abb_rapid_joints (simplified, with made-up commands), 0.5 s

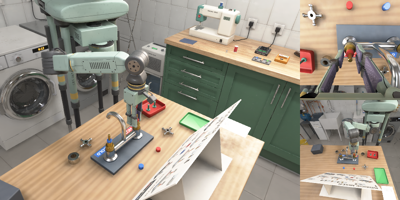R joints 64 109 -76 98 -69 101 20, 703 -96 100, 1 -1 -100, 31 -95 1, 28. Torso joints 600. Base. Camera 1291 -498 681, -65 52 -56, 59 80 6
MoveAbsJ [63.8,109.4,-75.7,97.6,-69.1,100.7,20.4], v10, fine, tool0;
g_MoveTo 28.2;
Set_torso [599.6];
Set_base [0.0,0.0,0.0];

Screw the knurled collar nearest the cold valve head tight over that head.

MoveAbsJ [63.4,110.7,-74.5,96.0,-67.9,102.1,19.9], v40, fine, tool0;
g_MoveTo 29.2;
Set_base [-0.1,-0.1,0.0];
